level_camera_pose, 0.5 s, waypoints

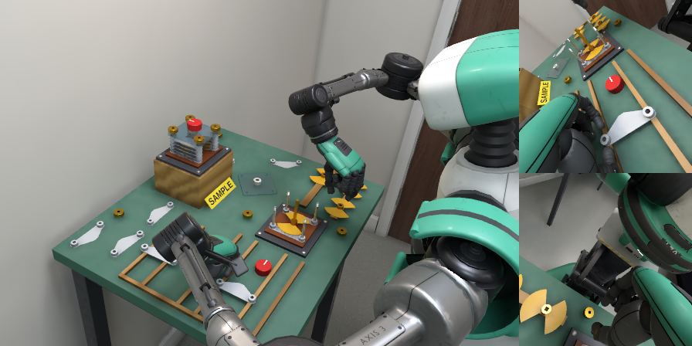R 227 608 821, -1 100 -1, 86 1 -51, 14, tips 15 26 124, 15 67 125, 6 44 75, -10 40 66, -22 39 59. L -21 701 623, 1 100 -1, -48 0 -88, 16, tips 17 -26 106, 17 -68 108, 6 -44 74, -10 -40 66, -21 -39 59. Base. Camera 709, 5 57 82, 100 -8 0
R557652455499600499586501449014t500500500i500500500m500500500r500500500l500500500 L495675406501600499452500412016t500500500i500500500m500500500r500500500l500500500 B500500500

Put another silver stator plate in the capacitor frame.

R557652455499600499586501449015i499500500 L495676406501600499452500412011t501496500i501505500m500500499r500500499l501500499
